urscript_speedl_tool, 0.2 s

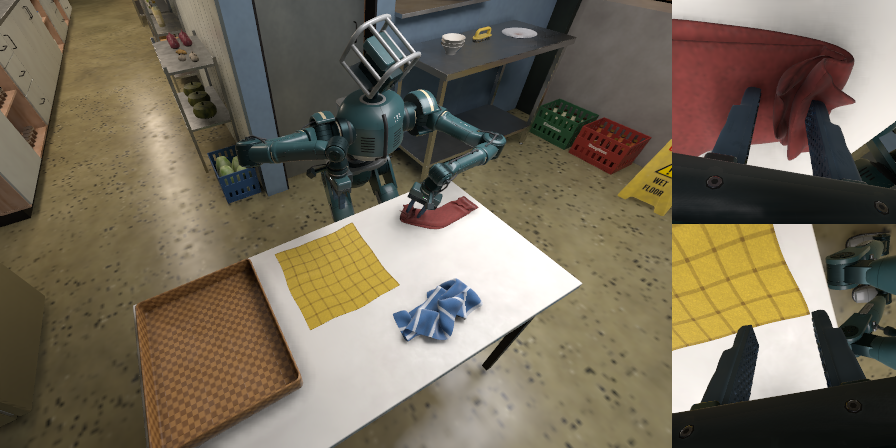R -18 739 812, -1 100 2, -37 -2 93, 42. L 270 875 886, -27 96 12, -88 -29 38, 36. Base. Camera 1700, -3 72 69, 100 4 0

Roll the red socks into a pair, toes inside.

speedl(in_tool([0.000, 0.000, 0.000, 0.00, 0.00, 0.00]), a=5) # right
rq_move(157) # right
speedl(in_tool([-0.001, 0.025, -0.077, 0.40, 0.00, 0.00]), a=5) # left
rq_move(172) # left
set_base([0.000, 0.000, 0.00])
